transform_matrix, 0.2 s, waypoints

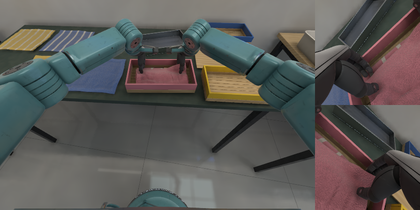R 692 -109 49, -9 0 -100, 100 -1 -9, 24, tips 15 28 124, 21 67 125, 4 67 125. L 693 76 49, -9 0 -100, -100 1 9, 26, tips 15 -26 124, 21 -67 125, 4 -68 126. Base. Head 0 55. Camera 184 0 469, 57 0 -82, 0 -100 0
right matrix: 0.012 0.996 -0.087 0.692 1.000 -0.012 0.002 -0.109 0.001 -0.087 -0.996 0.049; gripper: 0.024; thumb: 0.015 0.028 0.124; index: 0.021 0.067 0.125; middle: 0.004 0.067 0.125
left matrix: -0.011 -0.996 -0.087 0.693 -1.000 0.011 0.001 0.076 0.000 0.087 -0.996 0.049; gripper: 0.026; thumb: 0.015 -0.026 0.124; index: 0.021 -0.067 0.125; middle: 0.004 -0.068 0.126
base: 0.000 0.000 0.000
head: 0.001 0.958

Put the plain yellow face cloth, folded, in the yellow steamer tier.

right matrix: 0.012 0.996 -0.083 0.693 1.000 -0.012 0.002 -0.109 0.001 -0.083 -0.997 0.052; gripper: 0.027; thumb: 0.015 0.027 0.124
left matrix: -0.011 -0.997 -0.082 0.694 -1.000 0.011 0.001 0.076 0.000 0.082 -0.997 0.052; gripper: 0.027; index: 0.022 -0.068 0.125; middle: 0.004 -0.067 0.126
head: -0.006 0.957
